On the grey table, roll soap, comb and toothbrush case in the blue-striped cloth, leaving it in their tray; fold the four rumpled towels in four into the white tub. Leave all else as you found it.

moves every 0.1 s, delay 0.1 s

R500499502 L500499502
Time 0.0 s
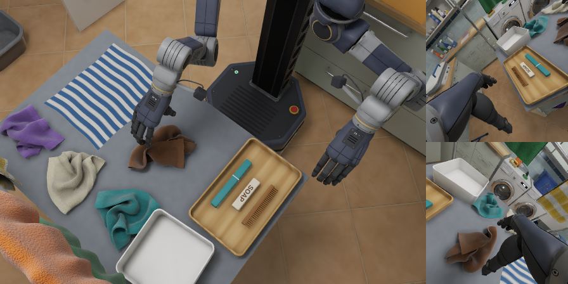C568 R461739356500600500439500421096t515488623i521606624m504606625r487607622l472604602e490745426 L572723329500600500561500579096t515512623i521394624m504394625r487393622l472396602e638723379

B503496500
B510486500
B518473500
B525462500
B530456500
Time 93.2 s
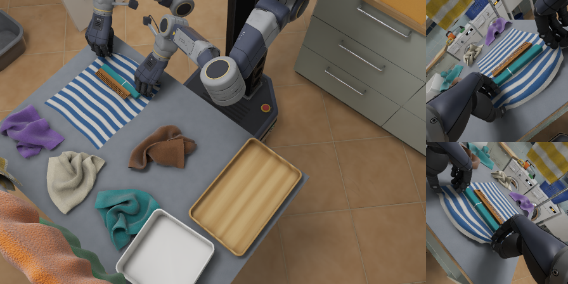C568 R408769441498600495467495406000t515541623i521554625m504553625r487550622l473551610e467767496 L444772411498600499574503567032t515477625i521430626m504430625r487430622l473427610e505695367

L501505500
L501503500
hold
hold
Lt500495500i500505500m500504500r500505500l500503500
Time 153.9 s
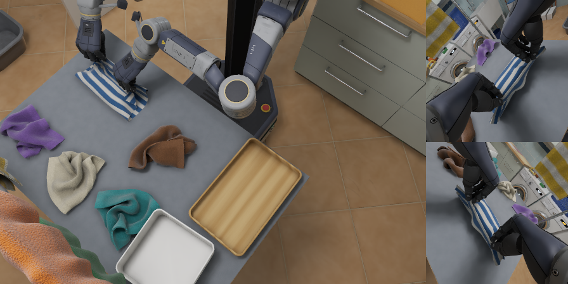C568 R406758428500600501482501402000t515538625i522550626m504548626r487547622l473549609e431758507 L432758406501600501591499542000t516458625i521445626m504451626r487453622l472451609e514707363

R494497491501499500500 L494497491500500499500
R494498491 L494498491501501499500
R494499491501500500500 L494499491501501499500
R494499491501500500500 L494500490
R493499491501499500500 L494500491500501499500
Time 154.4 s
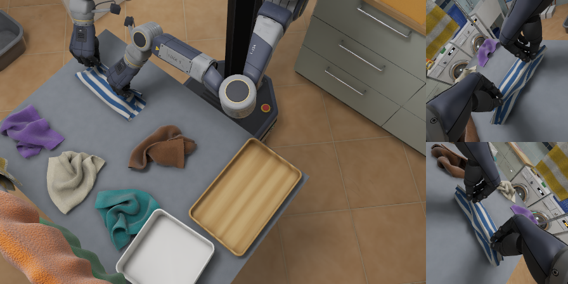C568 R402758423501600503483503401000t515538625i522550626m504548626r487547622l473549609e423755504 L428758400503600502591496541000t516458625i521445626m504451626r487453622l472451609e515706363

R494501491 L494501491
R494502491501500500500 L494502491500500499500
R494503492501500500500 L494503491e499498500
R494503492501499500500 L494503491501501499500
R494503492 L494503491
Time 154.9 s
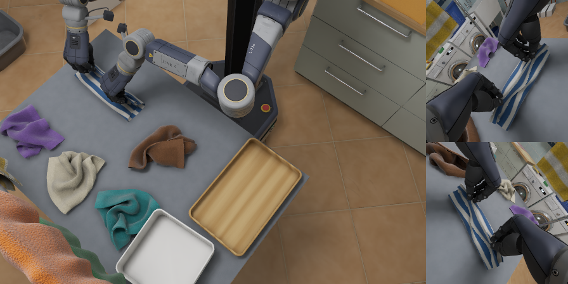C568 R398759418501600505484505401000t515538625i522550626m504549626r487547622l473549609e418752501 L424759395505600502591494540000t516458625i521445626m504451626r487453622l472451609e514706364

R494503491501499501500 L495503492
R495504491 L495504492500501499500
R495504492501499500500 L495504491
R494505492 L494504491
R494505492e493495497 L495505492500501500500
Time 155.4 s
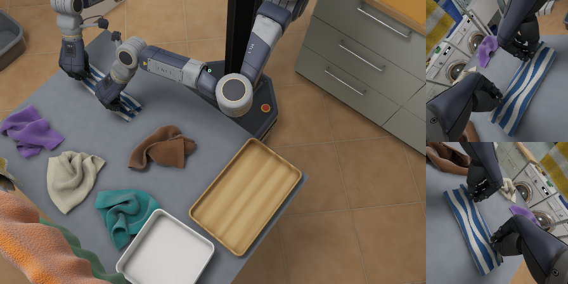C568 R394762413501600508486508401000t515539625i522550626m504549626r487547622l473549609e415749498 L420761390507600503592492538000t516458625i521445626m504451626r487453622l472451609e512707364

R495505493501499500500e494495497 L496505493
R496504495e496496496 L496504494500500499500
R498502496 L498502496
R500500499
hold
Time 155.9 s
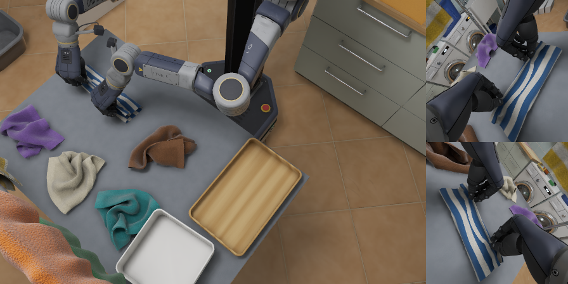C568 R392764410502600509487509401000t515539625i522550626m504549626r487547622l473549609e413747496 L417764387509600503592491538000t516458625i521445626m504451626r487453622l472451609e511708365

hold
hold
R500501498 L500501497
R498501496 L498502495
R497501495501500500500 L497502495501501500500
R496502495 L497502495
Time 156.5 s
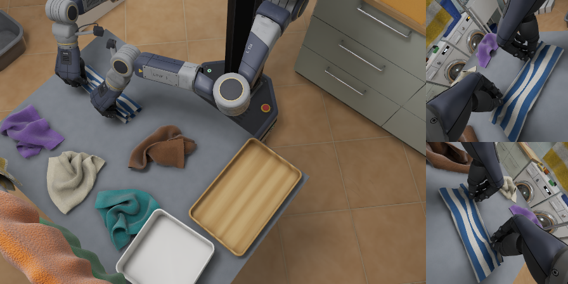C568 R391764409501600509487509401000t515539625i522551626m504549626r487547622l473549609e413747496 L417764386508600503592491538000t516458625i521445626m504451626r487453622l472451609e511708365

R496502494 L497502494500500499500
R497501494 L497501495
R497501495501500501500 L497501495
R497501495 L497502494500500500500
R497502495501500500500 L497502494501500499500
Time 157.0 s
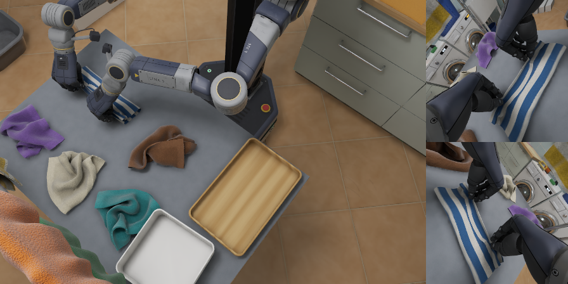C568 R389766406501599510487510401000t515539625i522551626m504549626r487547622l473549609e411745493 L414765383510599504592490537000t516458625i521445626m504451626r487453622l472451609e509708366

R496502495 L497501494e495497502
R496501495501500500500 L497501495
R497501495 L497501495500500500500
R499500497
hold
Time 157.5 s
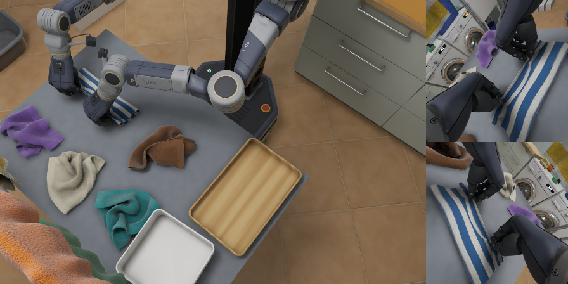C568 R386767403502599512487512402000t515539625i522551626m504549626r487547622l473549609e409744490 L412767380511599505592488537000t516458625i521445626m504451626r487453622l472451609e507708367

hold
hold
R499500498501500500500 L499500497500500499500
R497501495 L497501495500500498500
R496501494502499500500 L497501494501501498500
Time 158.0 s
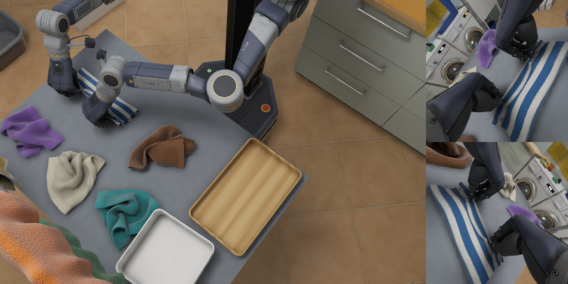C568 R386767402502599513487513402000t515539625i522551626m504549626r487547622l473549609e408743489 L411767379512599505592487537000t516458625i521445626m504451626r487453622l472451609e507708368

R497500495502499500500 L497500494
R497500495502499500500 L497500494501501499500
R497501494502499500500 L497501495501501498500
R497501494502499500500 L496502494500501498500
R496502495502499500500 L496502494500501498500
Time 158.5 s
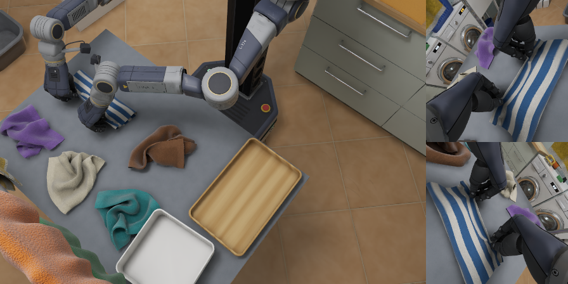C568 R383768399502599516489517402000t515539625i522551626m504549626r487547622l473549609e406740485 L409768376516599507592483535000t516458625i521445626m504451626r487453622l472451609e504708370

R497502495502499500500 L497502495501501498500
R497503495502499500500 L498502495501501498500
R497503495503499500500 L498503495500501498500
R497503495503499500500 L497503495500501497500
R498503495503499500500 L497503495501501497500
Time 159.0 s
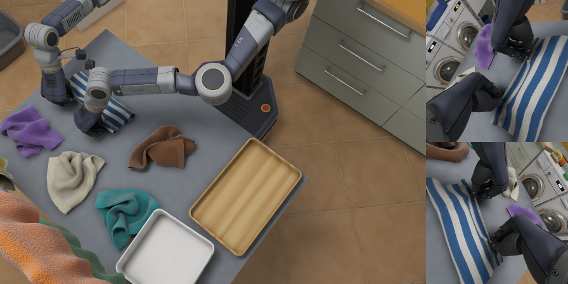C568 R381770396502598521491521403000t515539625i522551626m504549626r487547622l473549609e404737481 L406770373520598507592479533000t516458625i521445626m504451626r487453622l472451609e500708373

R498502496502498500500 L498503495501501498500
R499501498
L501500499
hold
hold
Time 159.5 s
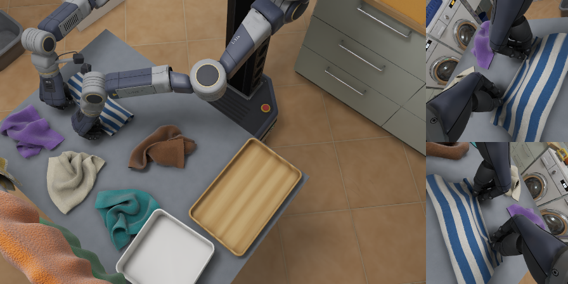C568 R380771394502597524493524403000t515539625i522551626m504549626r487547622l473549609e404735478 L405771372523597508592476532000t516458625i521445626m504451626r487453622l472451609e496708376

hold
R500500500496501501500t501511496i498494498m500497498r500502500l500502500 L502500499498500504500t500489496i499507497m500503498r500498500l500498500
R500501500492502501500t501503498i499502500m500505499r500507500l499505500 L502501499497499507500t500499499i500500499m500496499r500493500l499492501
R501502501491502501500t500494499i499510500m500511500r500513500l499514501 L503502499497498509500t500509499i500493500m500490499r500486500l499487501
R500501501492501501500t500492500i500512500m500510499l500513500 L502502499497498509500t499512499i500492499m500490499r500489500l500486500e513503490
R500501499492501501500t500491500i500511499m500510500r501508500l501510500 L501501500498499508500t499512499m500490500r500492500
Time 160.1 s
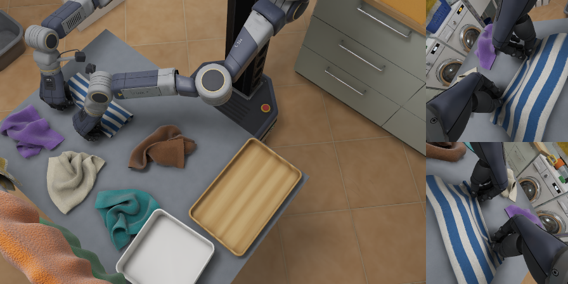C568 R379772394502599515490515402000t515538624i521553626m504553626r487554622l472555610e406739482 L405772371514599505593485534000t516459625i521443626m504446625r487446622l471444610e501710373

R499501498493501501500t500495500i500506499r500505500l501505499 L500500499498499506500t500506500r500495500l501495499
R499501498494501501500t500499500e503504506 L499501498498499506500t500502500
R498500497494501501500r500502500 L499500496498499506500
R498500496495501501500 L499500496498499505500
R497499496496501501500 L498500496499500504500
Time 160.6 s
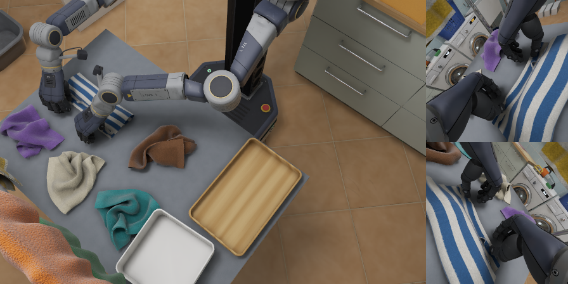C568 R378773393500600502488502401018t515530625i521564625m504563626r487563622l473566609e408743486 L404772369502600501593498536019t515470624i521437625m504437625r487436622l472434609e506711370

R497499496496501501500 L498500496499500503500
R497500496496501500500 L498500495498499503500
R497500496497500500500 L498499495498499504500
R498499495497500501500 L497498495
R497497494497501501500 L497498495499500503500
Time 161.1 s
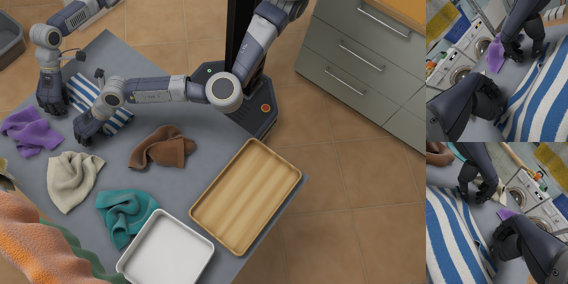C568 R376773390500600495487495401018t515531625i521564625m504563626r488564622l473566609e410744486 L402773367495600498593505537019t515470624i521436625m504436625r487436622l472434609e507712369

R497497494497501500500 L497498495499499503500
R496497494 L497498494
R496497494498501501500 L496496494499499502500
R497493495 L497493495
R498491497 L498491496
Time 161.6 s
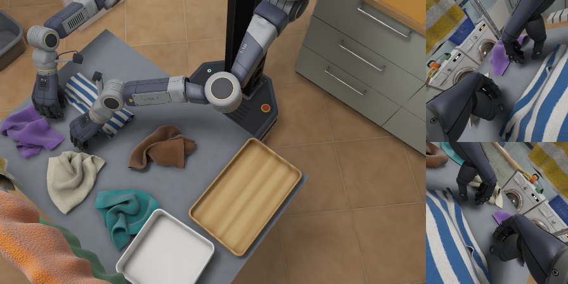C568 R373772386499600490486490402018t515531625i521564625m504563626r488564622l473566609e409743484 L399772363491600496592509539019t515470624i521436625m504436625r487436622l472434609e506713370

R499488498 L499488498
R500487499 L500486499
R501486499 L501486499
R501487499 L501488500
R501492499 L501492500
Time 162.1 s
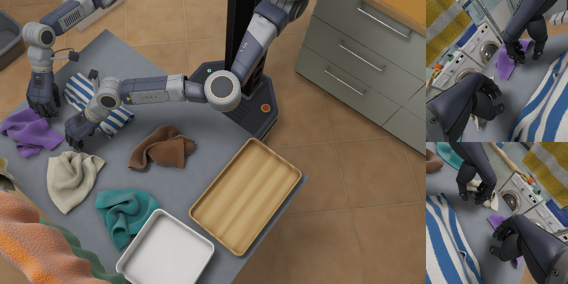C568 R372766385498599490485490402018t515531625i521564625m504563626r488564622l473566609e407741482 L398766362491599496592510539019t515470624i521436625m504436625r487436622l472434609e506710369

hold
R501499501
hold
hold
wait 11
R498494506t500492500i500508501m500508500r500508500l500508500 L503495505500498500500t500509500i500491500m500491500r500491500l500491500e500494499
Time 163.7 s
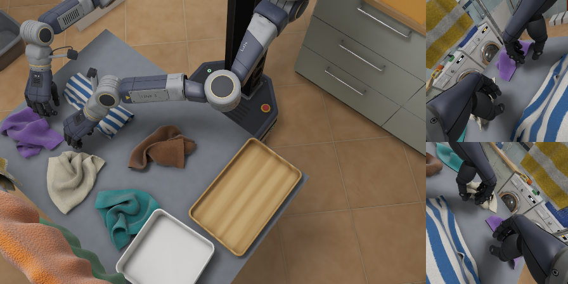C568 R372764385498599490485490402018t515531625i521564625m504563626r488564622l473566609e407740482 L398764362491599496592510539019t515470624i521436625m504436625r487436622l472434609e505709369

R494490511500499500500t500484500i500516501m500514500r500514500l500515500 L504491509501496500500t500517500i500483500m500483500r501486500l499484500
R492488514499498500500i500514500m500514500r500511500l500514500 L505490510501495499500t500523500i500477500m500477500r501480500l500480500
R492488514500498500500r500509500 L505490510501495499500l501486500
R492488514500498500500 L504490510500495499500r500489500
R492488514500498500500 L504491511500495499500
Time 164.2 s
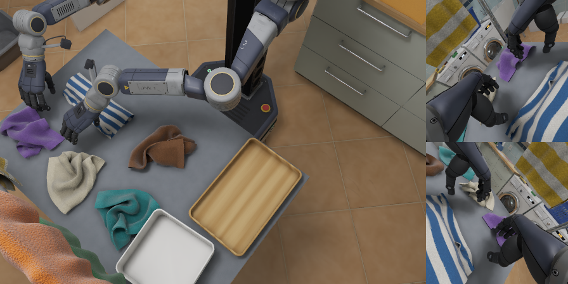C568 R368759391498599489488489401049t515515625i521579625m504579626r488579622l473581609e405739485 L399760366492600496588509546065t515493624i521413625m504413625r488415622l472411609e505706368

R492490515500498500500 L504492512501495499500l500498499
R493491515500497500500e495494508 L504493514501495499500
R493492516499497500500 L503495515500495499500
R493493517499497500500 L502497516500495499500l500499500
R493494518500497500500 L502498516501495499500
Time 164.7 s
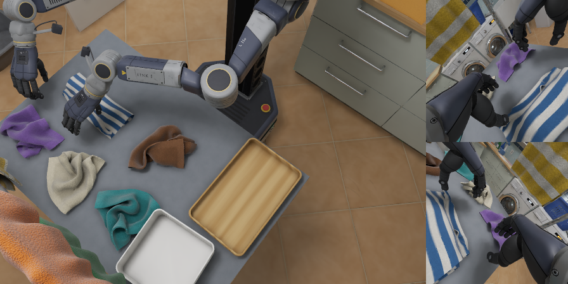C568 R363755399499599488493488401050t515515625i521579625m504579626r488580622l473582609e403736489 L400757373494600496584507554068t515495624i521412625m504412625r488411622l472409608e503704369

R493494517500497500500 L502499516501495500500
R493494517499497500500 L502499516500495500500
R493494517499497500500 L503499516500495499500e490496507
R493495518500497500500 L502498517501495499500e491496507
R493495517499497500500 L502498517501495499500e490497508
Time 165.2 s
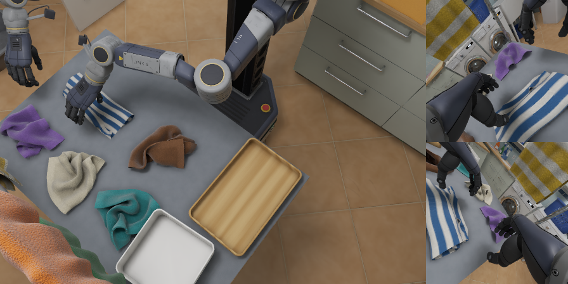C568 R358752408500599487498487401050t515515625i521579625m504579626r488580622l473582609e402736493 L401756382496600497578505562068t515495624i521412625m504412625r488411622l472409609e499703372

R493495517499497500500 L502498517500494499500
R494494517500497500500 L502499516500494500500
R496495515500498500500 L503501515500496500500
R497497511500498500500 L503503513500497500500
R499498508500498500500 L503503512500497500500
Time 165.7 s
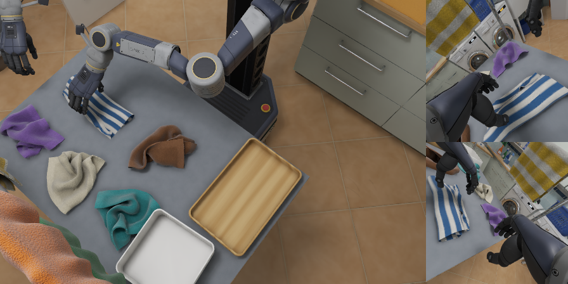C568 R354750417501599486503486401050t515515625i521579625m504579626r488580622l473582609e401734497 L401756390497600497572504569068t515495624i521412625m504412625r488411622l472409609e495703376

R499498507500498500500 L504504510500497500500
R500499506 L504505509500498500500
R501499505500499500500 L504506509501498500500
R501499505500499500500 L504506509
R501499504500499500500 L503505508500499500500
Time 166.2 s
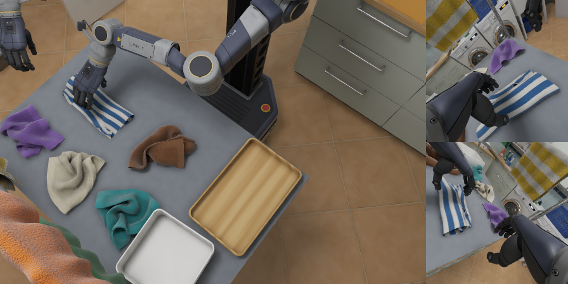C568 R354749420501599486506486401050t515515625i521579625m504579626r488580622l473582609e401734498 L402760396497600498568504573068t515495624i521412625m504412625r488411622l472409609e493704379

L502502505
R501499501 L502500502
hold
hold
L501503500500499500500
L501506500
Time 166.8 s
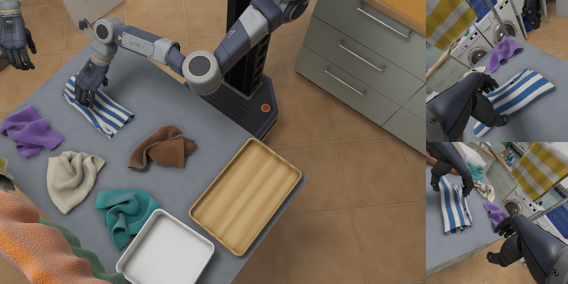C568 R353749421501599486507486401050t515515625i521579625m504579626r488580622l473582609e401734499 L403761397497600497568504573068t515495624i521412625m504412625r488411622l472409609e492705380

L501508500
R502499500 L501508500
L501507500500500499500e499500502
L501506499
L501506499
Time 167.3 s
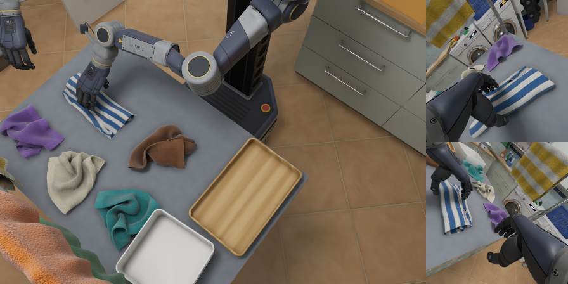C568 R353749421501599486507486401050t515515625i521579625m504579626r488580622l473582609e401734499 L403765397498600498567503574068t515495624i521412625m504412625r488411622l472409609e492707381

L502508500
L501507500
L501507500
L501507500
L501507499
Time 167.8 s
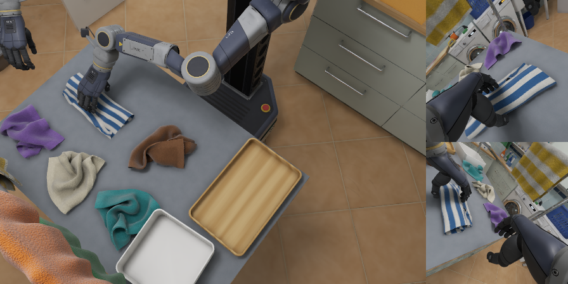C568 R353750421501599486507486401050t515515625i521579625m504579626r488580622l473582609e401734499 L403769397498600498567503574068t515495624i521412625m504412625r488411622l472409609e492709381

L501507499
L501507500
hold
hold
hold
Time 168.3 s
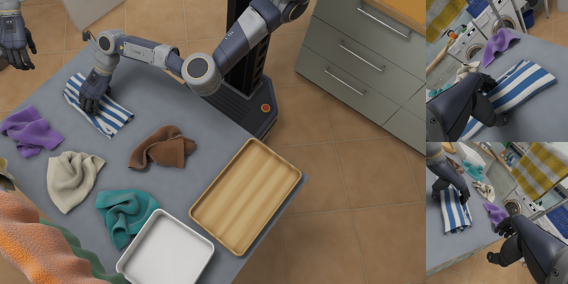C568 R353750421501599486507486401050t515515625i521579625m504579626r488580622l473582609e401734499 L402773397498600497567503574068t515495624i521412625m504412625r488411622l472409609e492711382

hold
Lt500492500i500508500m500507500r500506500l500507501
Lt500487500i500513500m500512500r500511500l500512501
Lt500487500i500513500m500512500r500511500l500511500
Lt500489500i500512500m500512500r500512500l500509499
Lt500501500i500502500m500513500r500512500l500510500
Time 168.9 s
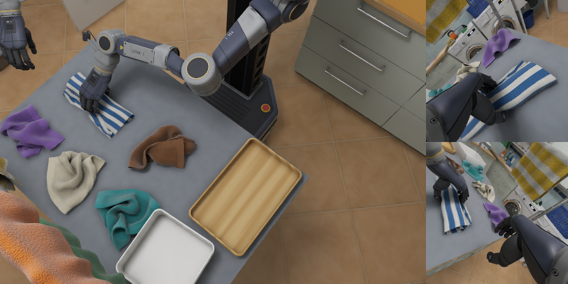C568 R353749421501599486507486401050t515515625i521579625m504579626r488580622l473582609e401734499 L402773397498600497567503574052t515488624i521421625m504421626r488422622l473422609e492711382

Lt500495499i500502499m500501499r500504499l500502500
Lt500486499i500505499m501501498r500502499
Lt500480498i500507499m501502498r500501499l500498500
hold
hold
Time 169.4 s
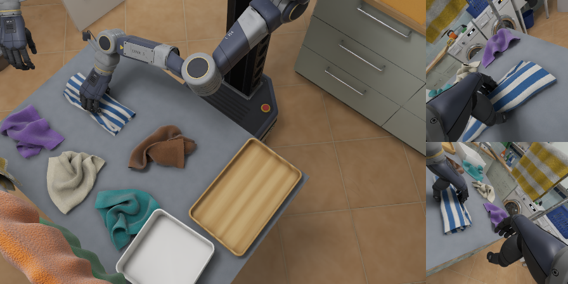C568 R353749421501599486507486401050t515515625i521579625m504579626r488580622l473582609e401734499 L402773397498600498567503574052t515490624i521422625m504423625r488425622l472426609e492711382

hold
Lr500503499
hold
hold
Lr500502500
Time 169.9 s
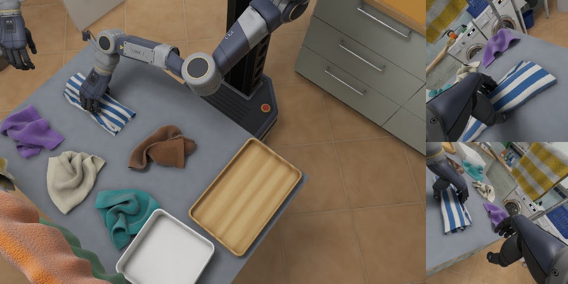C568 R353750421501599486507486401050t515515625i521579625m504579626r488580622l473582609e401734499 L402773397498600498567503574052t515489624i521422625m504423625r488425622l472426609e492711382

hold
Lt500488500i500503500m500500499r500498500l500496500
L501500499t500500501i500494500m500491500r500489500l500487500
Lt499509500i500487500m500485500r500485500l500484499
L501500499t500512500i500486500m500486500r500486500l500485497
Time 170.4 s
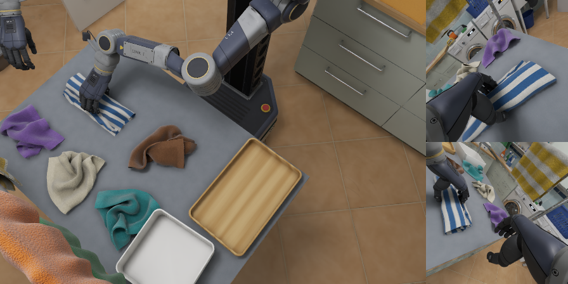C568 R353749421501599486507486401050t515515625i521579625m504579626r488580622l473582609e401734499 L402773397498600498567503574056t515489625i521418625m504418625r488417622l472416610e492711382

L500500499t500510499i500491500m500492500
L500499499
Lt500501500l500499500
L501499499
hold
hold
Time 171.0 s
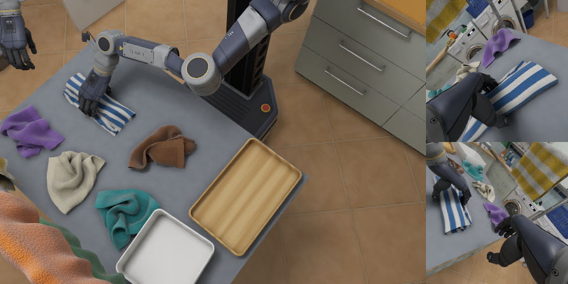C568 R353749421501599486507486401050t515515625i521579625m504579626r488580622l473582609e401734499 L402773396498600497567503574078t515500624i521407626m504407625r488407622l472405607e492711382

hold
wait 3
L501494500
L501490500
L502488501
L503489502e499492498
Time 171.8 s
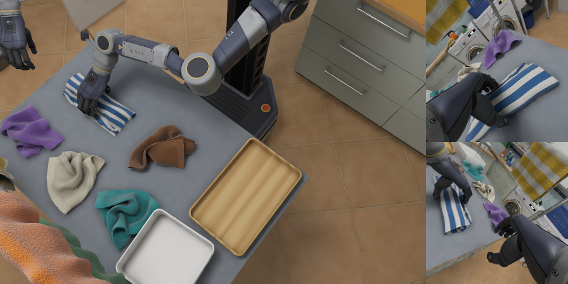C568 R353750421501599486507486401050t515515625i521579625m504579626r488580622l473582609e401734499 L402770396498600497567503574078t515500625i521407626m504407625r488407622l472405607e492710382

L503489503
L503489503
L504489503
L504490503
L503494501
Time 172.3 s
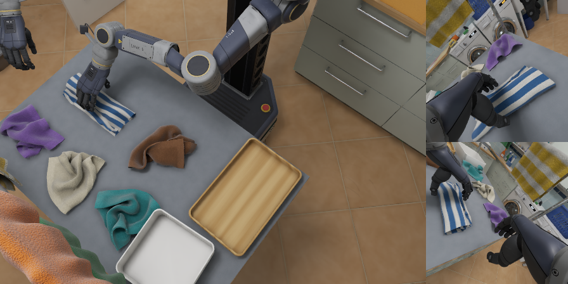C568 R353749421501599486507486401050t515515625i521579625m504579626r488580622l473582609e401734499 L403765397498600497567503574078t515500625i521407626m504407625r488407622l472405607e492707381

hold
L501499500
hold
L502499501t500505500i500495500m500495500r500494500l500496498
L508497499500501500500t500513499i500488499m500487500r500486500l500492496
L514494496501502500500
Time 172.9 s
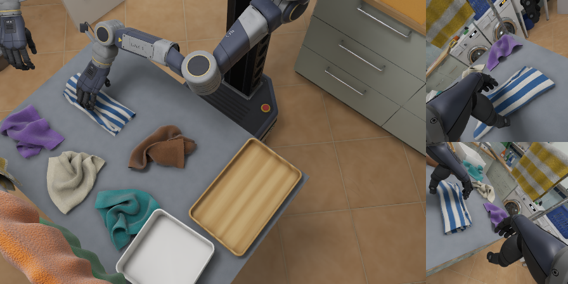C568 R353750421501599486507486401050t515515625i521579625m504579626r488580622l473582609e401734499 L403764398498600497567503574085t515503625i521403626m504403626r488403622l472404607e492706380

L517493494501503499500l500493496
L517494494501503499500
L516495495501503499500l499497498
L516496494501502499500e512497489
L516498493e513497489
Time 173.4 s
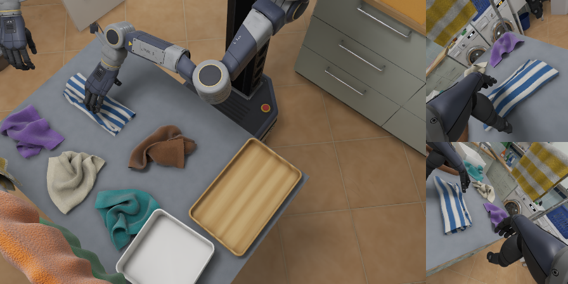C568 R353749421501599486507486401050t515515625i521579625m504579626r488580622l473582609e401734499 L412761395499600499571501570096t515512623i521395624m504394625r488393622l473399604e499706374

L516500492501501500500e514500489
L516501492501502500500
L516502492
L516502491
L516502491500501500500
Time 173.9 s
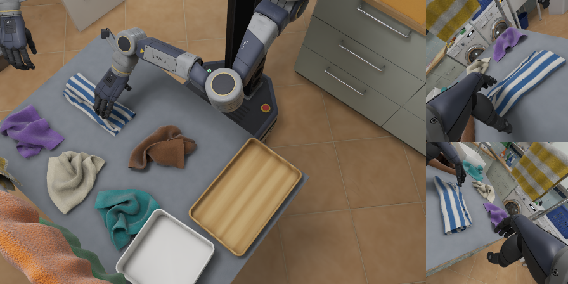C568 R353750421501599486507486401050t515515625i521579625m504579626r488580622l473582609e401734499 L420762390499600500573500569096t515512623i521395624m504394625r488393622l472399604e507706367

L516502491
L515503492500501500500e513499493
L511505494
L508506496
L506508498
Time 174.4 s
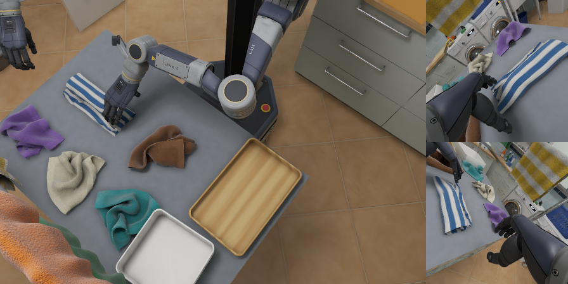C568 R353749421501599486507486401050t515515625i521579625m504579626r488580622l473582609e401734499 L427764386499600500574500568096t515512623i521395624m504394625r488393622l472399604e514707363

L503508499
L502508499
L502508499
L502508499
L502509500
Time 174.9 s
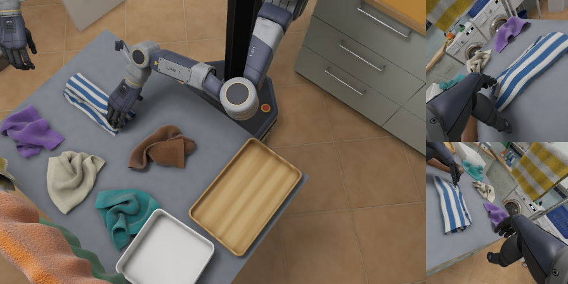C568 R353750421501599486507486401050t515515625i521579625m504579626r488580622l473582609e401734499 L428769385500600500574500568096t515512623i521395624m504394625r488393622l472399604e516710363

L502509500
L502507500
hold
L501501500
hold
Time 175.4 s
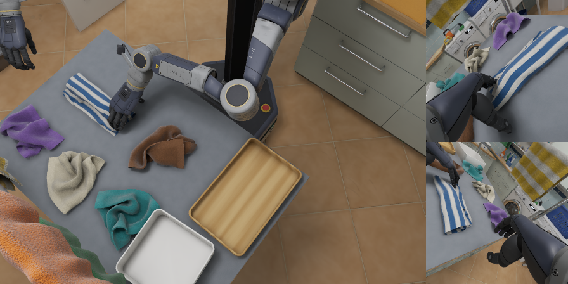C568 R353749421501599486507486401050t515515625i521579625m504579626r488580622l473582609e401734499 L428772385500600500574500568096t515512623i521395624m504394625r488393622l472399604e516712364

hold
L499499499500503500500
L497499497500505500500
L495499496500505500500
L495499496499506500500
